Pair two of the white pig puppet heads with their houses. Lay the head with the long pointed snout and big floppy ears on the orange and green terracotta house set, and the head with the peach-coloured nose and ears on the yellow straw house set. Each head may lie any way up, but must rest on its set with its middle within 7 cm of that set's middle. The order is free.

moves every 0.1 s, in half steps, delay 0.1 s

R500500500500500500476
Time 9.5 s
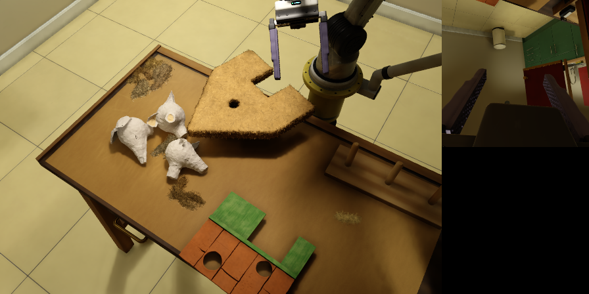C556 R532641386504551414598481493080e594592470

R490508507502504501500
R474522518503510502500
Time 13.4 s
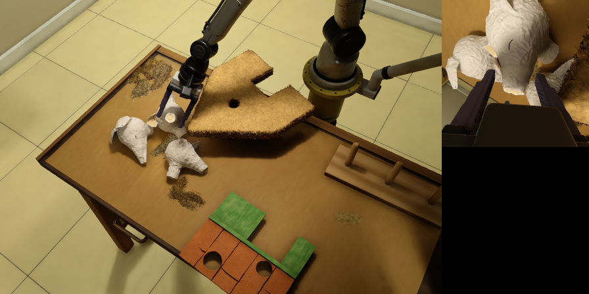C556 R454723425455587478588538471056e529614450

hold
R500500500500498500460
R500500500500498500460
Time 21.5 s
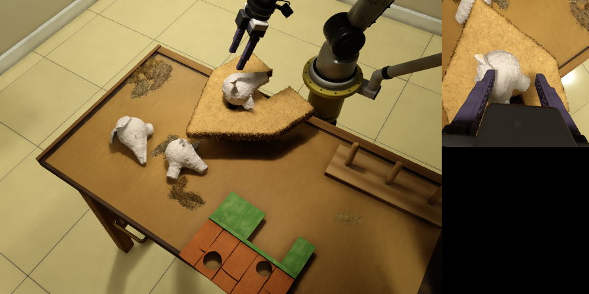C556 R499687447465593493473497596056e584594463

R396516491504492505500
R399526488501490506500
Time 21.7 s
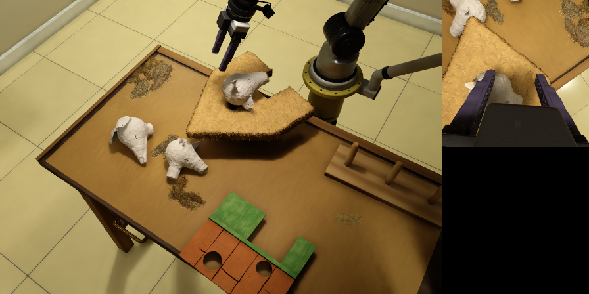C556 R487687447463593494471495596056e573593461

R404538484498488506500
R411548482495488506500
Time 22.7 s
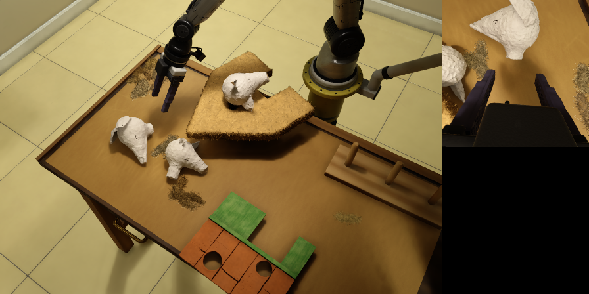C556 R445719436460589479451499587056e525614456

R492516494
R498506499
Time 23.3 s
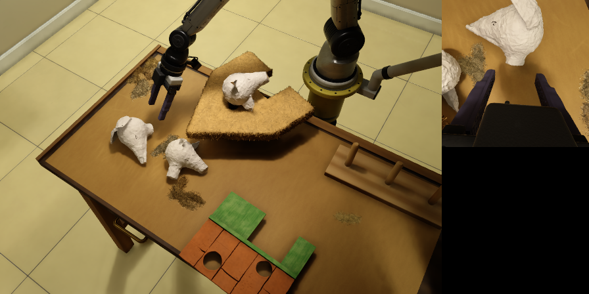C556 R443724435460589478450499587056e521618455

R477556487
R472564484
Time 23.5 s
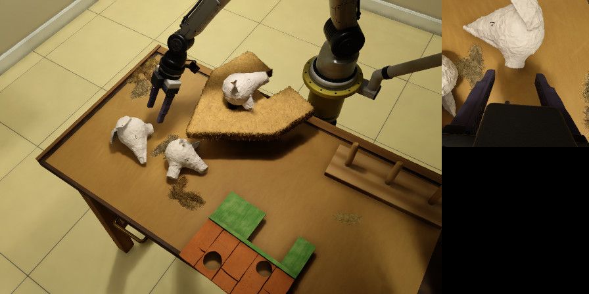C556 R440729434460589478450499587056e516624454

R474558485
R479546489
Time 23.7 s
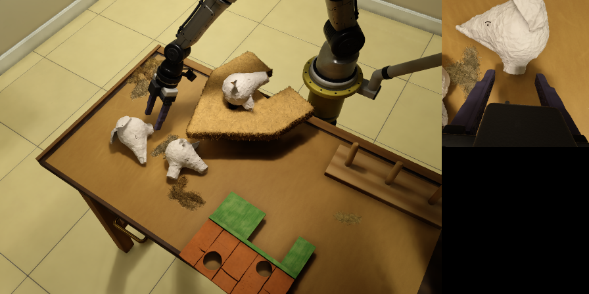C556 R438735433460589478450499587056e514627453

R486532492
R491520496
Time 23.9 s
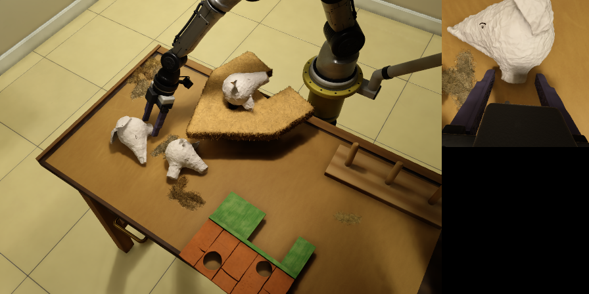C556 R436740431460589478450499587056e511631452

R494508498
hold
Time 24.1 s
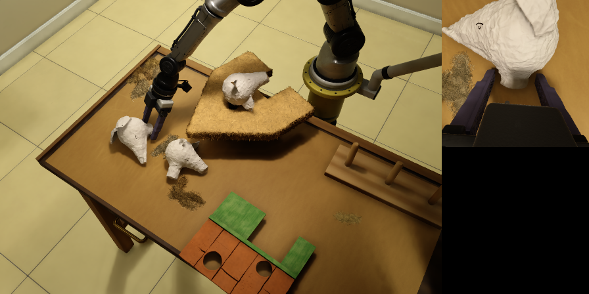C556 R435742431460589478450499587056e509633452

hold
hold
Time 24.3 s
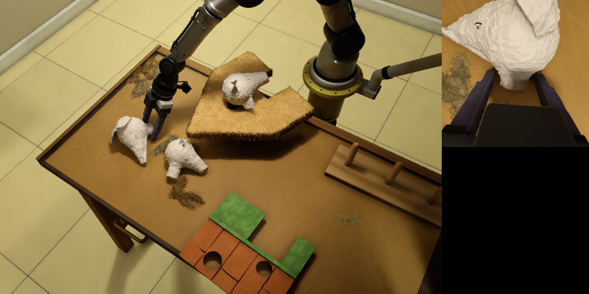C556 R434742430460589478450499587056e509634452

R500500500500498500460
R500500500500498500460
R500500500500500500460
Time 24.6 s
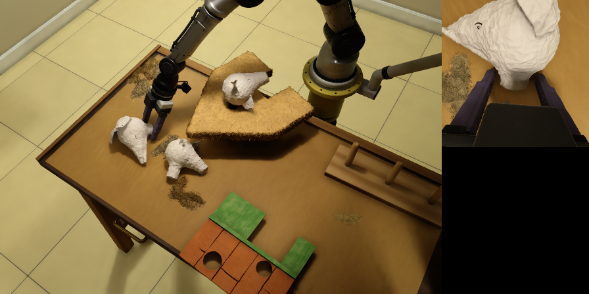C556 R434742430460589478449499586051e509634452

R500500500500500500461
hold
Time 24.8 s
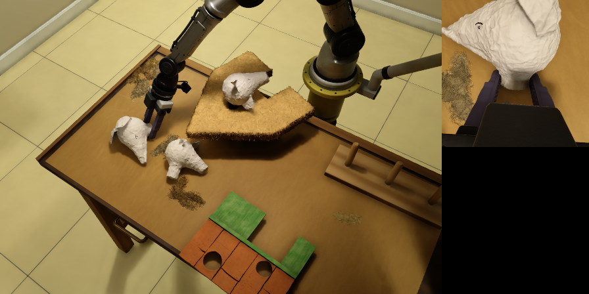C556 R434742430460589478449499586038e509634452

hold
hold
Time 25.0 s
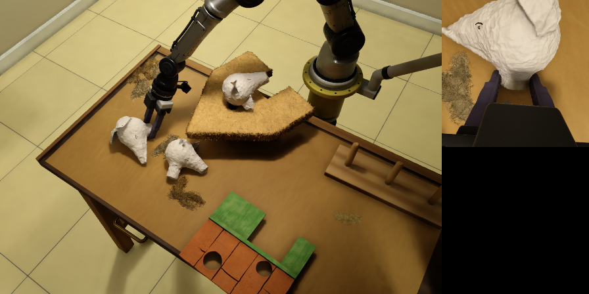C556 R434742430460589478449499586038e509634452

hold
hold
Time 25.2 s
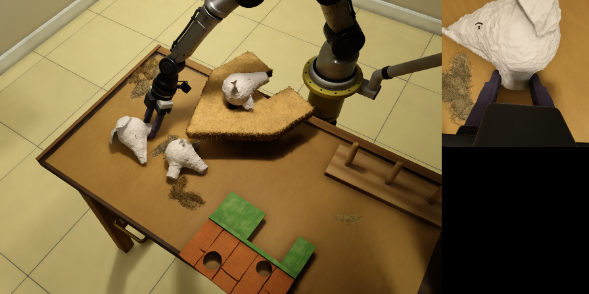C556 R434742430460589478449499586038e509634452

hold
hold
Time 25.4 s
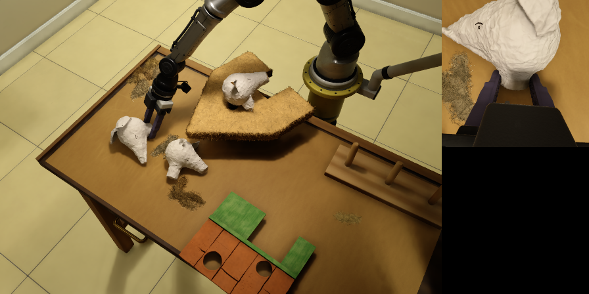C556 R434742430460589478449499586038e509634452

hold
hold
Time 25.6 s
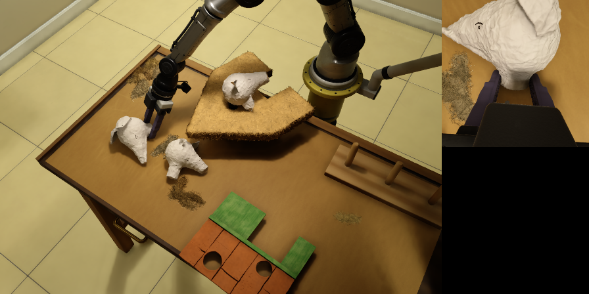C556 R434742430460589478449499586038e509634452

hold
hold
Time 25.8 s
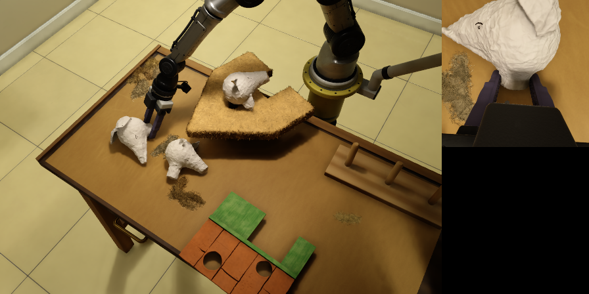C556 R434742430460589478449499586038e509634452

hold
hold
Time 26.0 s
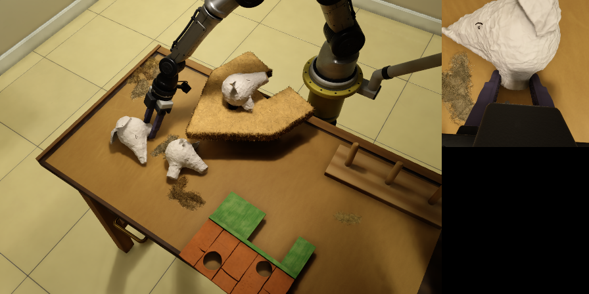C556 R434742430460589478449499586038e509634452

hold
hold
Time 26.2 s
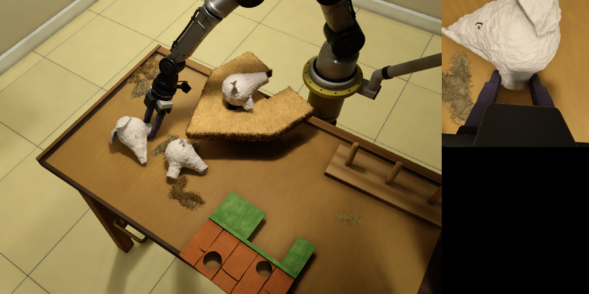C556 R434742430460589478449499586038e509634452

hold
hold
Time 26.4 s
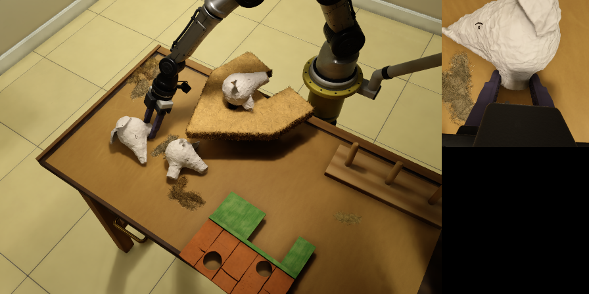C556 R434742430460589478449499586038e509634452

hold
hold
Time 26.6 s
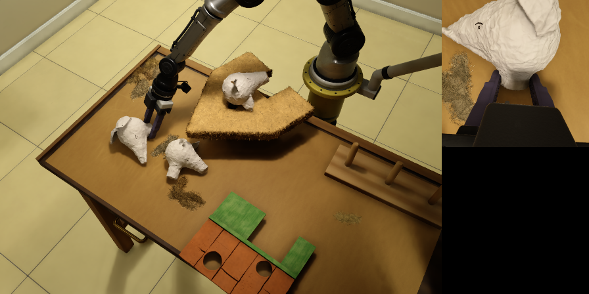C556 R434742430460589478449499586038e509634452

hold
hold
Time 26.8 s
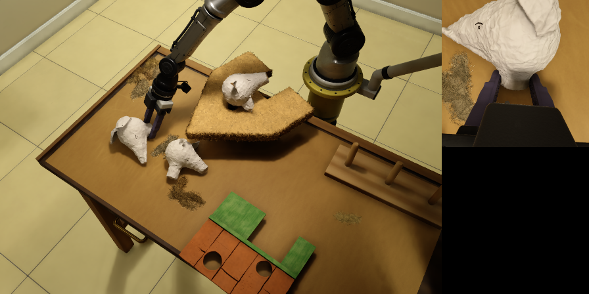C556 R434742430460589478449499586038e509634452

hold
R498478493
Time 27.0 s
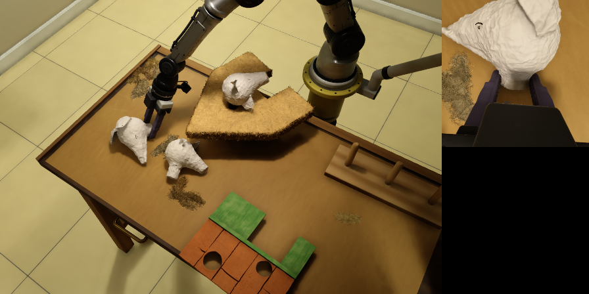C556 R434742430460589478449499586038e509634452

R497456485500498500500
R500434467502496501500
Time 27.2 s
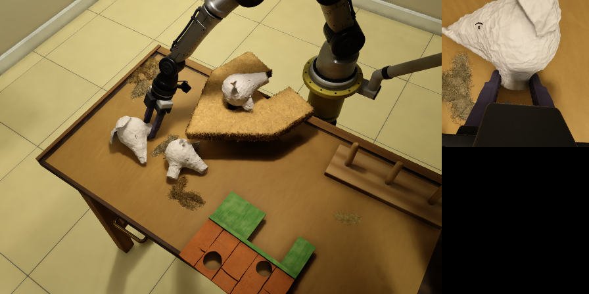C556 R434739429460589477449499586038e510630451

R511424450502494501500
R523422437503492500500
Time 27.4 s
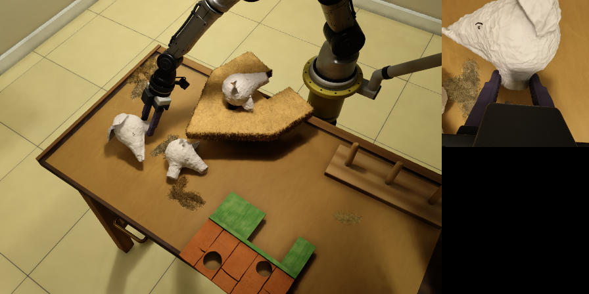C556 R434734427460589477448498585038e511628450

R535434428504492498500
R542448422503492500500
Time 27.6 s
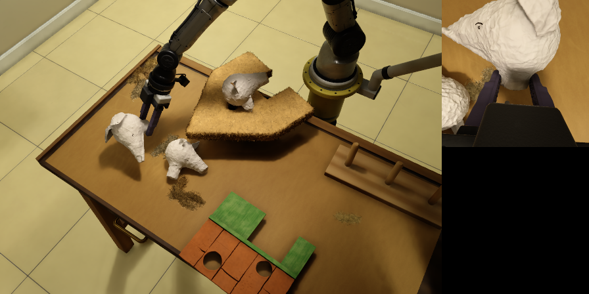C556 R437725420460589477445497584038e515622447

R550462418503492500500
R557474415503492500500
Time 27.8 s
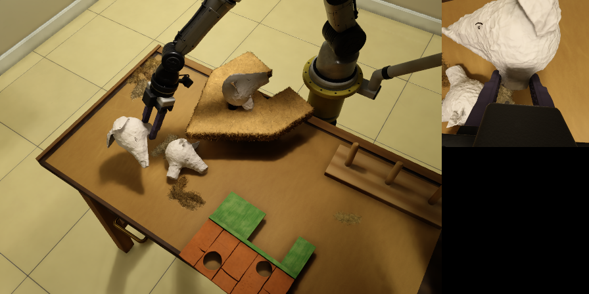C556 R441719412461589477443496582038e519617443

R560482415503490500500
R562488416503490500500
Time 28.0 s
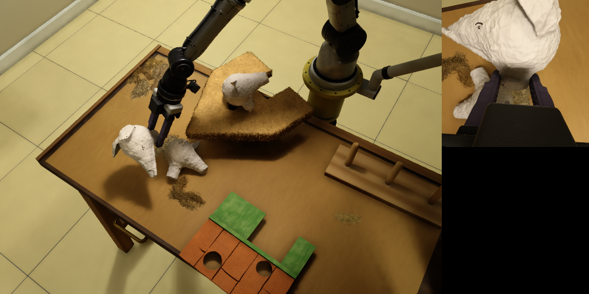C556 R447716402462590478441495580038e523614439

R564494416501490498500
R567500415498488499500
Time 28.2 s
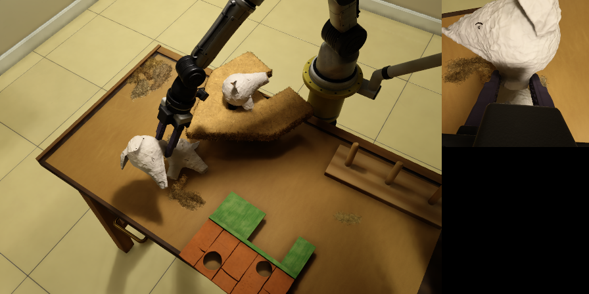C556 R454715393462590477438494578038e527613435

R567504415497488498500
R567508415497488498500
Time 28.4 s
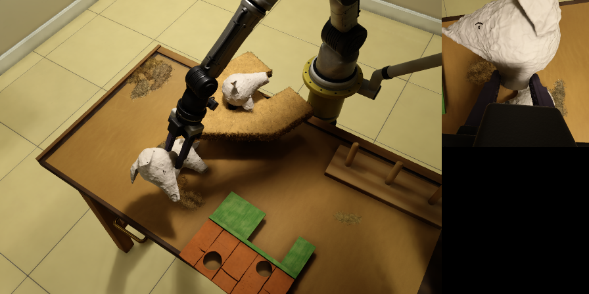C556 R461715384464590476434494575038e530612431

R568512418497488498500
R568516418496488499500
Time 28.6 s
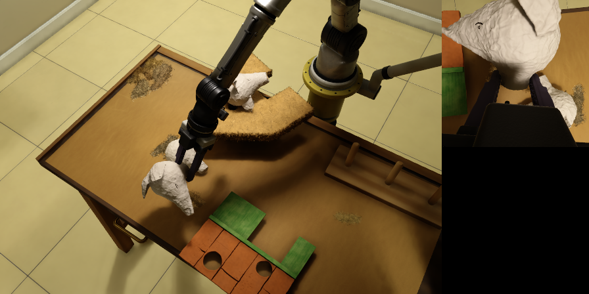C556 R469716375466590474431495572038e533612427

R568518418496488499500
R568524421496488499500
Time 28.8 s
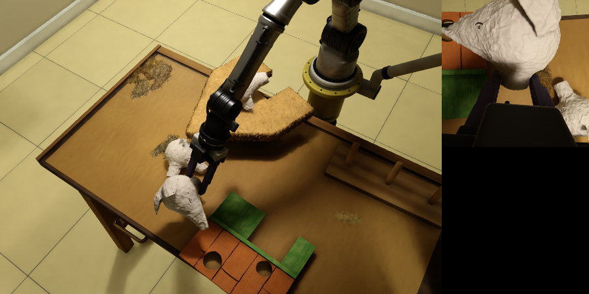C556 R476717366467590471428496569038e536613423

R568528421496488499500
R567532425496488499500
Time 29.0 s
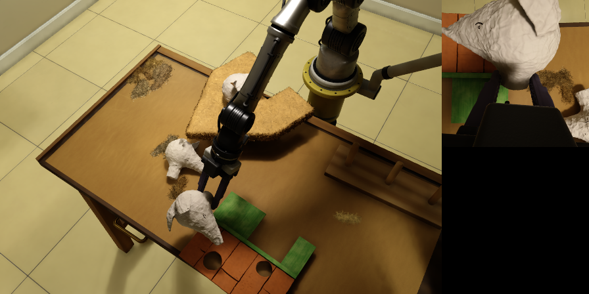C556 R483720357469590468425497566038e538615418

R561534431496488499500
R551536443497490500500
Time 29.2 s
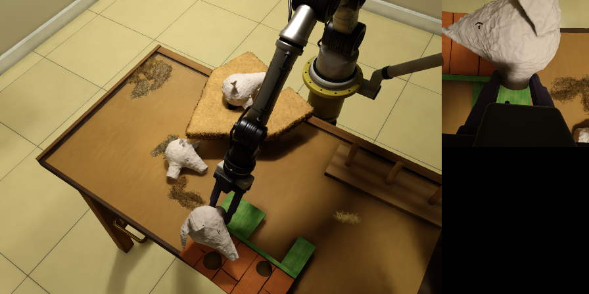C556 R491723349470589466422498563038e540618413

R540534458498492499500
R526530472498494499500
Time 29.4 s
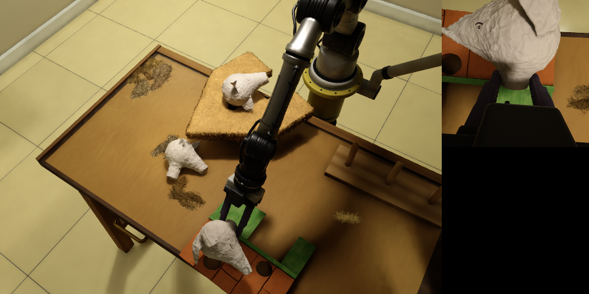C556 R496727342471589464420498560038e542621409

R515524484500496500500
R508514493
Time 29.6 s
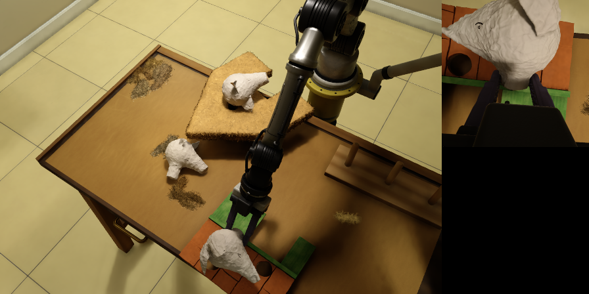C556 R499731339473589463418499558038e542623406

hold
hold
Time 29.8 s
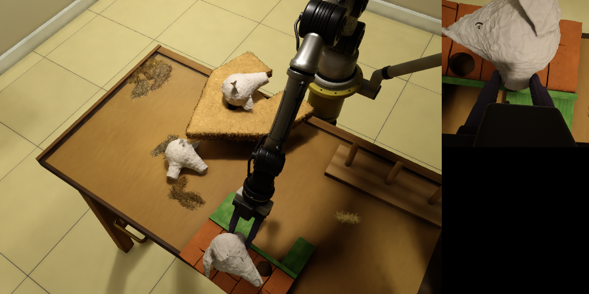C556 R500732338473589463418499557038e543624405

R499500502
R499504502
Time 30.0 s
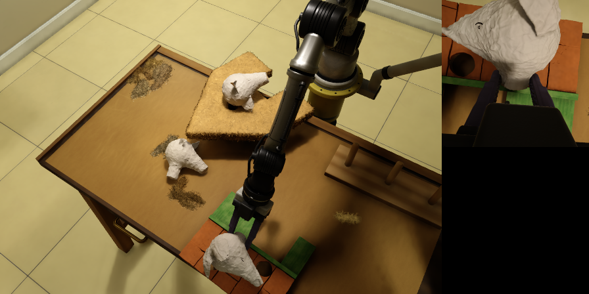C556 R500732338473589463418499557038e543624405

R500510500
R500512500
